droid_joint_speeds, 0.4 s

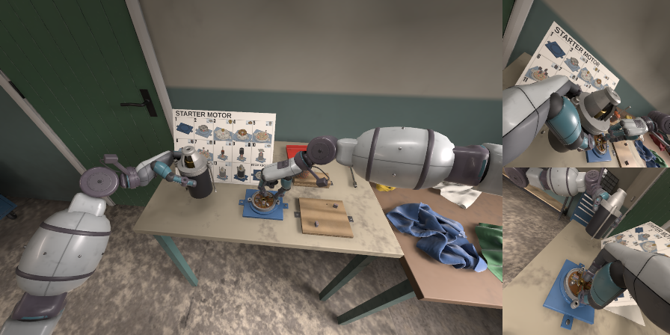R joints 108 45 -103 106 106 -37 -37, 644 -24 70, 1 10 -100, 9 99 10, 12, tips 21 35 153, 23 81 154, 9 54 93. L joints 25 34 10 117 85 -60 40, 628 234 180, 3 -95 -30, -100 -5 8, 77, tips 13 -11 153, 32 -106 155, 8 -110 155. Torso joints 466. Base. Camera 208 8 610, 72 7 -69, 9 -100 0

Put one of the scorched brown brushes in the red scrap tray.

[-0.02, -0.02, -0.05, -0.03, 0.00, 0.06, -0.04, 0.90, 0.000, 0.000, 0.000, 0.000, 0.000, 0.000, 0.000, 0.000, 0.000, 0.00, 0.00, 0.00, 0.00, 0.00, 0.00, 0.00, 0.48, 0.000, 0.000, 0.000, 0.000, 0.000, 0.000, 0.000, 0.000, 0.000, -0.002, 0.000, 0.000, 0.000]
